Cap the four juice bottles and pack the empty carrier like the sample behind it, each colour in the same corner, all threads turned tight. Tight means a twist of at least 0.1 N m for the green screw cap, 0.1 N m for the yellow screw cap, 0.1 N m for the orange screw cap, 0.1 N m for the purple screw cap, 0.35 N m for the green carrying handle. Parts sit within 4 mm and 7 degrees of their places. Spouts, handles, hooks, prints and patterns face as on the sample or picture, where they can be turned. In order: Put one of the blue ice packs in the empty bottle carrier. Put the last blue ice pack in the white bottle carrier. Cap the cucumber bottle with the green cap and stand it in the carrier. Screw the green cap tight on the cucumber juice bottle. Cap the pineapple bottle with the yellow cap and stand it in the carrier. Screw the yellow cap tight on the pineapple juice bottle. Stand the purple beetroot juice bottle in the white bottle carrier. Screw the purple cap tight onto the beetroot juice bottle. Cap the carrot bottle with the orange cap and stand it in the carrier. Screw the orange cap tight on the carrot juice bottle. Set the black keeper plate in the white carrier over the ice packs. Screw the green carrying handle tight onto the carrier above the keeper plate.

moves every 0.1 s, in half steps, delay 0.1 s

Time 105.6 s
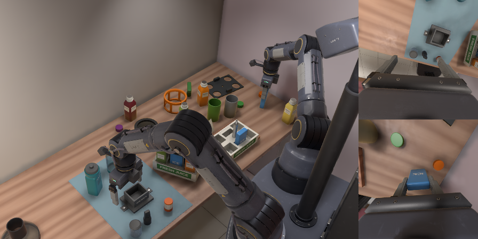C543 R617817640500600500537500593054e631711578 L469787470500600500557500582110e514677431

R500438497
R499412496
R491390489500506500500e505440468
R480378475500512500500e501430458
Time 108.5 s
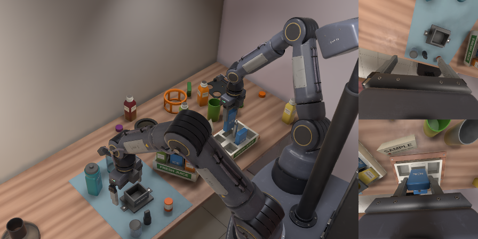C543 R568800579500600499572500569054e610680555 L468787470500600500557500582110e514677431

R503522497
R502522499
R502522499
R502526499
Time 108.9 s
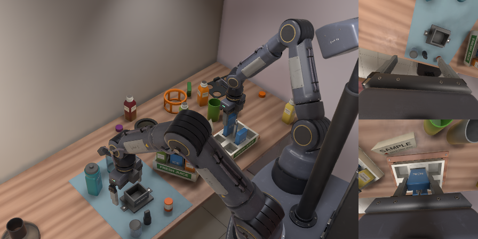C543 R568806579500600499573500569054e608683558 L468787470500600500557500582110e514677431

R502530499
R502528499
R502524499
R502518499
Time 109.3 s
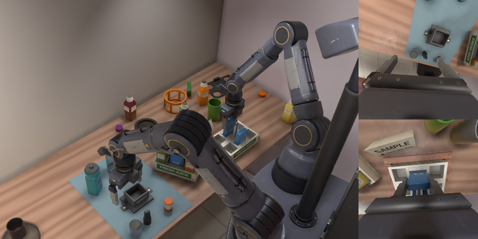C543 R568813579500600500573500569054e604686560 L468787470500600500557500582110e514677431

R502512499
R502506499
hold
R500500497
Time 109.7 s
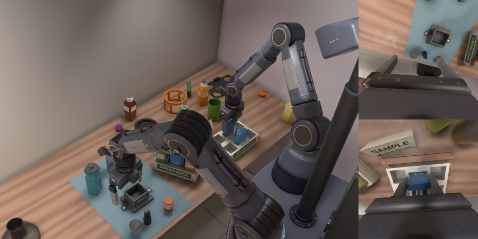C543 R568815579500600500573500569054e603688562 L468787470500600500557500582110e514677431

hold
hold
R502500499501500502510
hold
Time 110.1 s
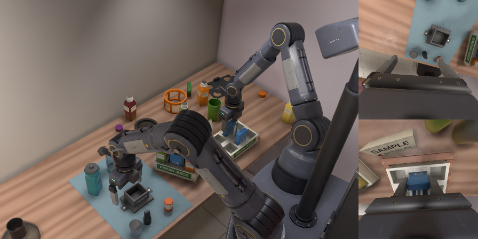C543 R568815579500600500573500569054e602688562 L468787470500600500557500582110e514677431

hold
hold
hold
hold
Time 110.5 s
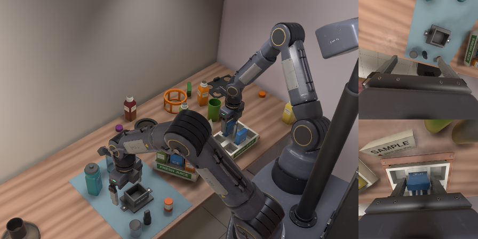C543 R568816579500600500573500569064e602688562 L468787470500600500557500582110e514677431

hold
R500496497
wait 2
R502494499
R502486499
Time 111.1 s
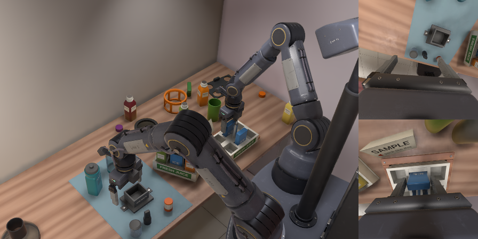C543 R568815579500600500573500569064e602688561 L468787470500600500557500582110e514677431

R500474500
R503450503500498500500
R507430512500494500500
R517428546500480500500
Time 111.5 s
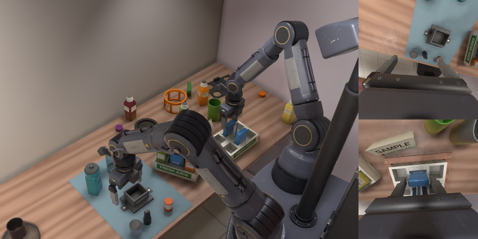C543 R568809579500600500572500569064e606685559 L468787470500600500557500582110e514677431

R530442581500468500500
R539468605499458498500
R540490609499454498500
R540500612500452500500
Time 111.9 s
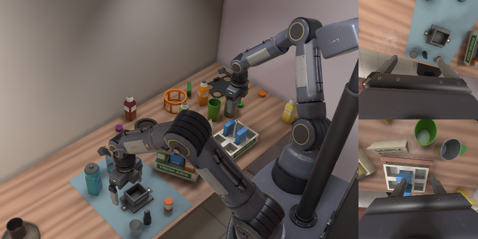C543 R574797595500600500555500583064e616683560 L469787470500600500557500582110e514677431

R543502612501450502500e528552547
R543512612503448500500e523562551
R540526609502450499500e513574551
R533554594502452499500
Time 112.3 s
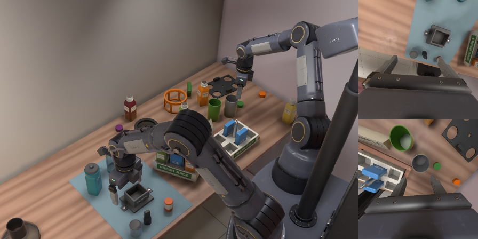C543 R583798620500600500521500598064e622694570 L469787470500600500557500582110e514677431

R527578574501456502500
R517584546501464502500
R509578524503474500500
R502554509503486500500
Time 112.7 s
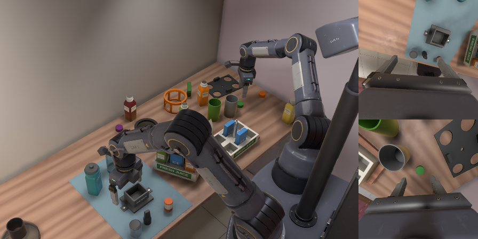C543 R589813637500600499489501599064e623713580 L469787470500600500557500582110e514677431

R500530500502494499500
R500514497
hold
hold
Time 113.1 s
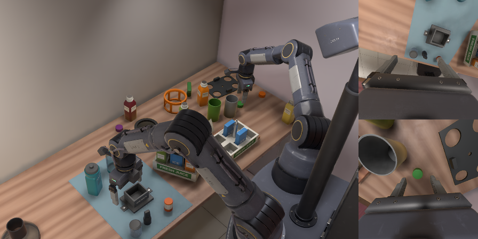C543 R589822638500600500482500598064e622720582 L469787470500600500557500582110e514677431

R497498497
hold
R500498497
R500500497500500500494
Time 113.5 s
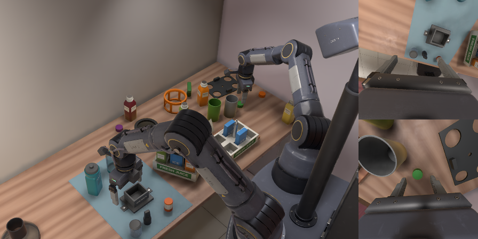C543 R589822638500600500482500598064e622720582 L469787470500600500557500582110e514677431

R500512497
R499524496
R499532496
R499534496
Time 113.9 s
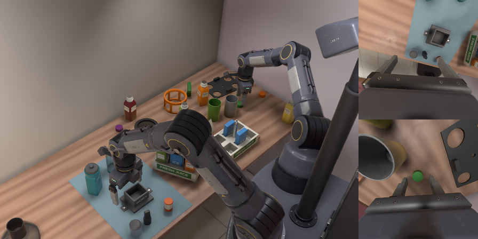C543 R589826638500600500482500598058e621722582 L469787470500600500557500582110e514677431

R499532496
R500526497
R502516499
R502508499
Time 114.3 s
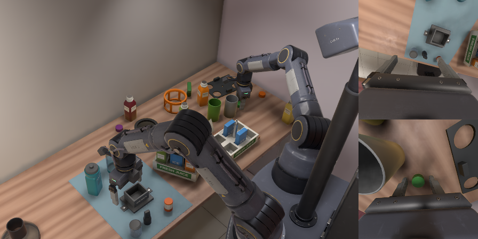C543 R589833638500600500482500598058e620727583 L469787470500600500557500582110e514677431

R500504497
hold
hold
R500496497501500502472
hold
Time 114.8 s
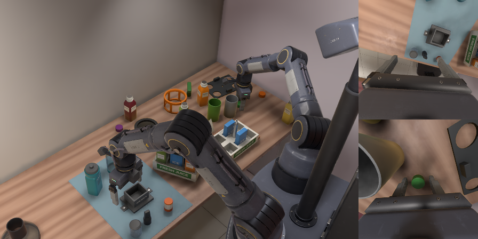C543 R589834638500600500482500598058e620728584 L469787470500600500557500582110e514677431

hold
hold
hold
hold
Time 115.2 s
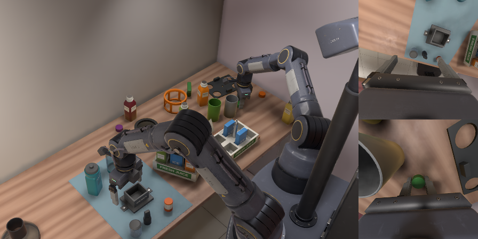C543 R589834638500600500482500598033e620727583 L469787470500600500557500582110e514677431

hold
R500486497500500500496
R500470497
R499442498
R499416498500496500500
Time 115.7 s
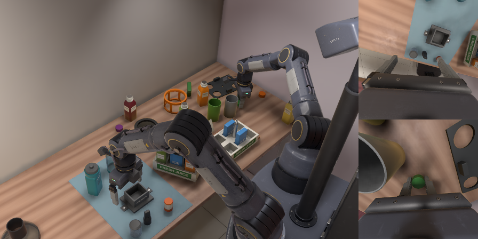C543 R589831638500600500482500598033e620725583 L469787470500600500557500582110e514677431

R491392492500484500500
R479384484500470500500
R454392473500458500500
R431412460499454498500
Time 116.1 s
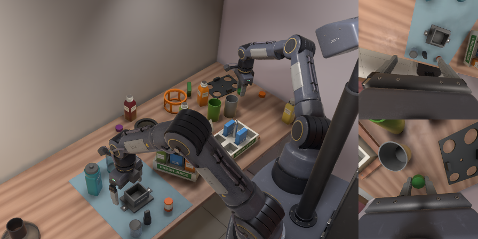C543 R586810636500600501470499596033e622711579 L469787470500600500557500582110e514677431

R410438447499452498500e472472484
R397462440500450500500
R391482437500448500500
R390490435500448500500
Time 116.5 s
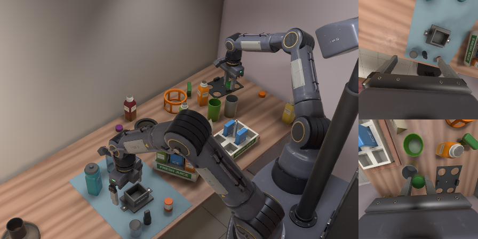C543 R567796626500600500438500579033e617703575 L468787470500600500557500582110e514677431

R392494438500450500500
R391492437501450502500
R391494437501454502500
R391492437500458500500
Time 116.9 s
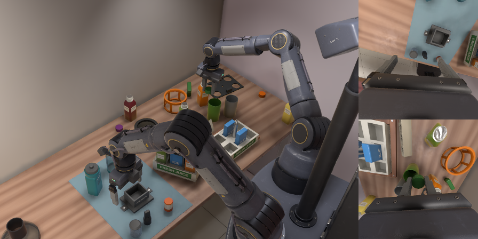C543 R543794613500600500413500549033e604704573 L468787470500600500557500582110e514677431

R405492444500464500500
R424494454501472502500
R450496471500486503500
R472498482498496501500
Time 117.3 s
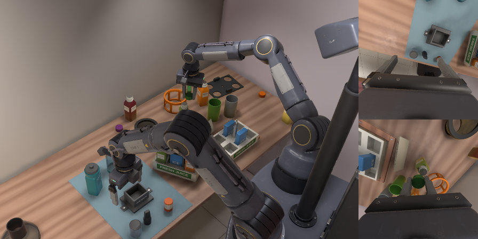C543 R522793601500600501403500523033e590708570 L468787470500600500557500582110e514677431

R487498490
R493498495
R497498497
hold
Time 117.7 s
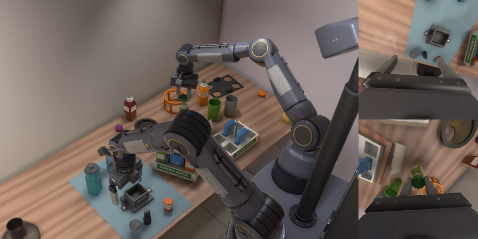C543 R517793598500600500402500521033e587710569 L468787470500600500557500582110e514677431

hold
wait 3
R503498500
hold
hold
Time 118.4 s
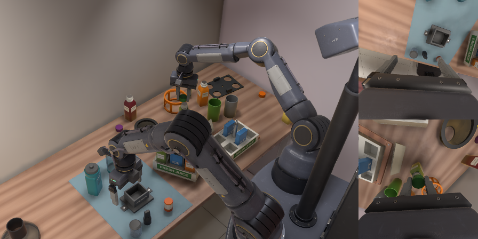C543 R517793598500600500402500521033e586710569 L468787470500600500557500582110e514677431

R503498497
hold
R503500500
R507510505
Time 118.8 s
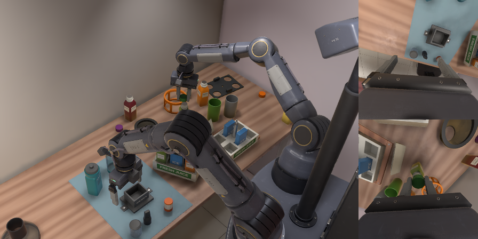C543 R518793598500600500402500521033e587710569 L468787470500600500557500582110e514677431

R512522508
R511528507
R507530505
R504528502e496522508
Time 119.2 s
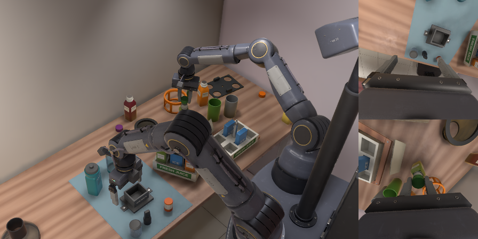C543 R519798600500600500402500521033e587711570 L468787470500600500557500582110e514677431

R502522499e498520507
R502516499
R502514496502502499500
R502510499502516499500
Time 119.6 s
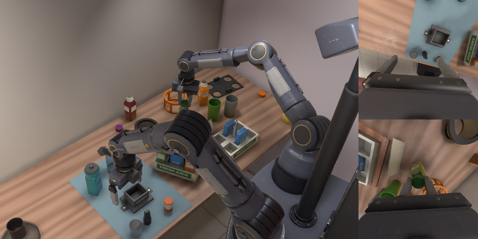C543 R519803601500600500402500522033e587715571 L468787470500600500557500582110e514677431

R500504497500534500500
R500504497500558500500
R500504497500578500500
R500504497500592500500
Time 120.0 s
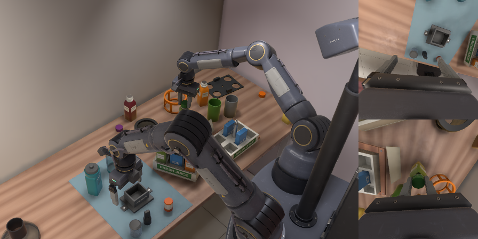C543 R519803601500600500415500552033e586714571 L468787470500600500557500582110e514677431

R500504497500602500500
R500504497500608500500
R502504499498610501500
R502504499498612501500e488498492
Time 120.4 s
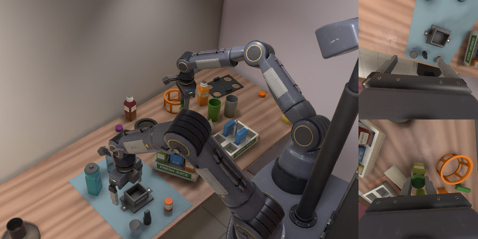C543 R519803601500600501475499597033e583712568 L468787470500600500557500582110e514677431

R502504499500612500500
R500504497500610500500
R500504497500612500500
R502504499498610501500
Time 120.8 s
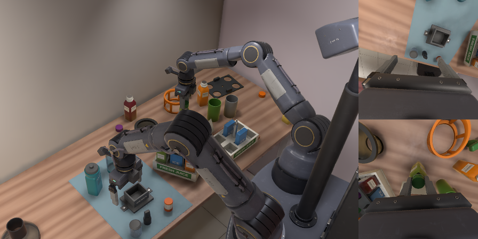C543 R519804601500600501555499583033e580710565 L468787470500600500557500582110e514677431

R502504499498608501500
R502504496500610500500
R503504497501610502500e487498490
R503504497501612502500
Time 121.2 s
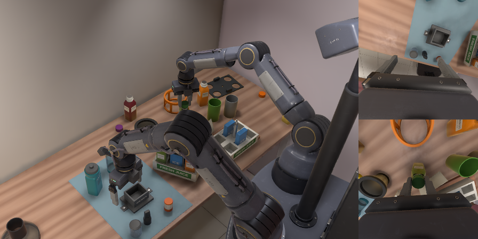C543 R519804601500600501599499516033e577708562 L468787470500600500557500582110e514677431

R503504497498610501500
R503504497500610500500
R502504496501608502500
R502504496501610502500
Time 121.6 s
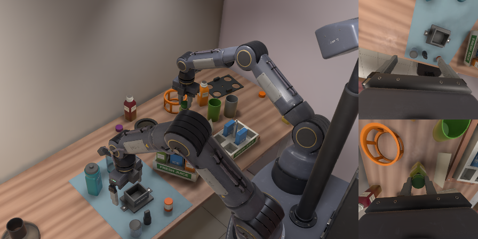C543 R520804601500600500579500438033e574707559 L468787470500600500557500582110e514677431

R502504499500608500500
R500504497500598500500
R500504497501580502500
R502504499501558502500
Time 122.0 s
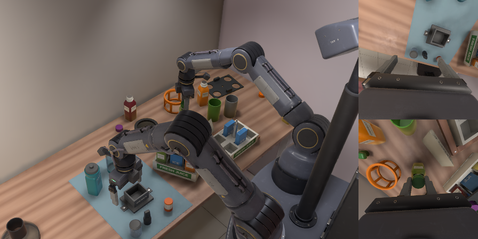C543 R520804601500600500515500401033e570706555 L468787470500600500557500582110e514677431

R502504499501540502500
R502504499500522500500
hold
hold
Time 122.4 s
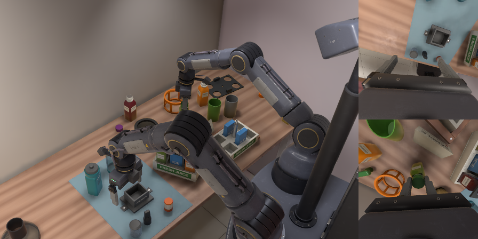C543 R520804601500600500490500400033e569706553 L468787470500600500557500582110e514677431

R502488499
R502466499501498502500
R502434499501490502500
R503414497500474500500
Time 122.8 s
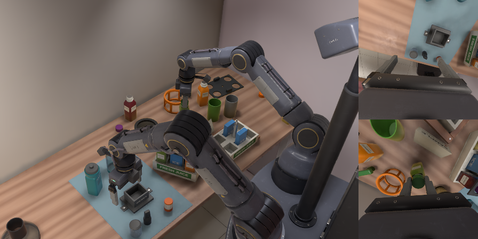C543 R520800601500600500492500400033e570704553 L468787470500600500557500582110e514677431

R503412495500440500500e528464500
R508422491502406499500e536466506
R515436487502394499500e536470506
R519442485500390500500e537470504
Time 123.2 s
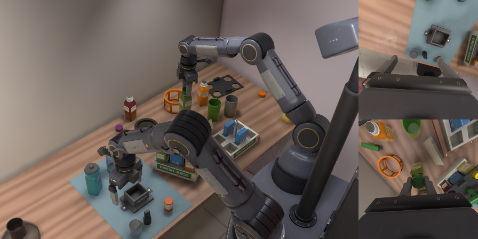C543 R521782600500600501543501410033e576695552 L468787470500600500557500582110e514677431

R524448478499390498500
R528454474499388498500
R534464469499388498500
R536472468500390500500
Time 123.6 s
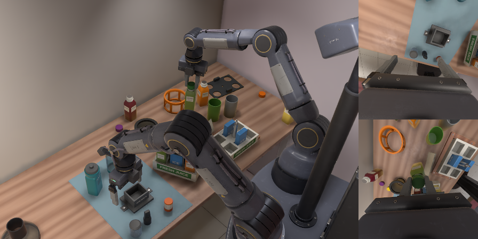C543 R526772595500600501596500472033e586687552 L468787470500600500557500582110e514677431

R536478465500390500500
R536482465500388500500
R539488466499388498500
R539494466499390498500
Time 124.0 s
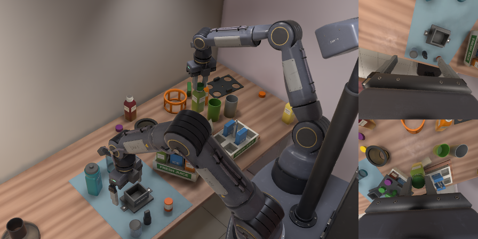C543 R534768588499600501585500553033e597681551 L468787470500600500557500582110e514677431

R538496464500392500500
R538496464500388500500
R539498466502390499500
R541498464500388500500e544492503
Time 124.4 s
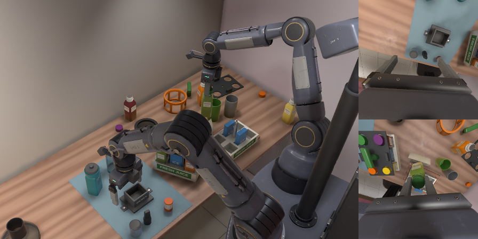C543 R542767580500600500517500599033e607677551 L468787470500600500557500582110e514677431

R539498463499388498500
R541498464499390498500
R539498463500390500500
R541498461500388500500
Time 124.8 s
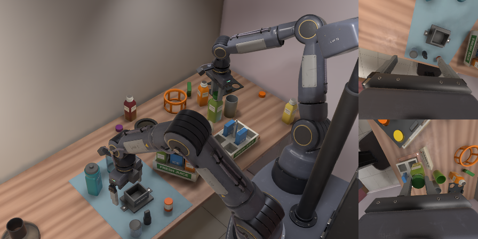C543 R551767573500600500438500579033e616674550 L468787470500600500557500582110e514677431

R542500460500388500500
R544502459500390500500
R547506456500388500500
R547510456502390499500
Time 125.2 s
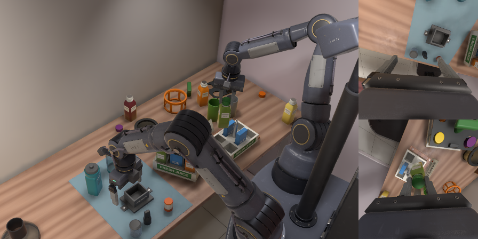C543 R560768564500600500400499507033e625671546 L468787470500600500557500582110e514677431

R544516462500404500500
R536520468499422498500
R524522478499454498500
R511518488500484500500
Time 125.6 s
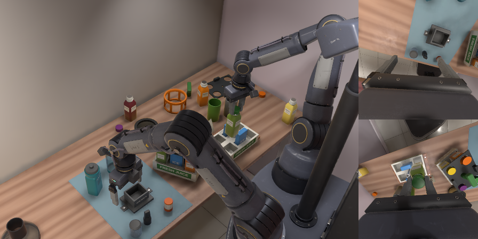C543 R568772556500600500417500445033e631669542 L469787470500600500557500582110e514677431

R506512495
R503504497
hold
R502498499
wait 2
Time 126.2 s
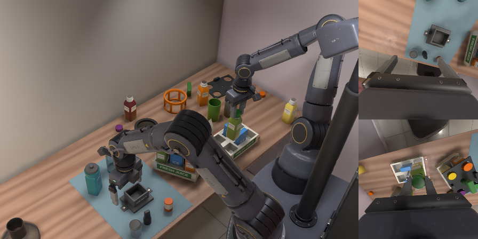C543 R569775556500600500419500442033e631670542 L468787470500600500557500582110e514677431

R502508499500502500500
R503520497500506500500
R502534496500508500500
R500546497500508500500
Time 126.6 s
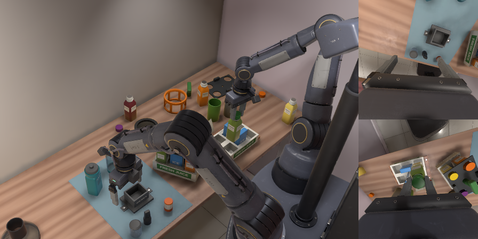C543 R569778556500600500417500444033e630670544 L468787470500600500557500582110e514677431

R502548499501506502500
R502542499501504502500
R502532499
R502526499e489518524
